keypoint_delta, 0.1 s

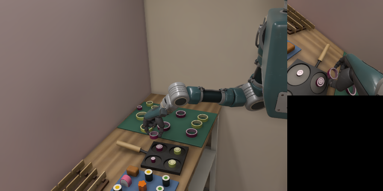R -9 588 844, -2 100 2, -88 -3 47, 22, tips 14 22 124, 15 74 125, 6 44 72, -10 40 64, -22 39 58. Base. Camera 660, -4 43 90, 100 9 0

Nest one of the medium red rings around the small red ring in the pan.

R513505477497500501505501497t500501500i500499500m500500501r500500501l500500500 B500500500
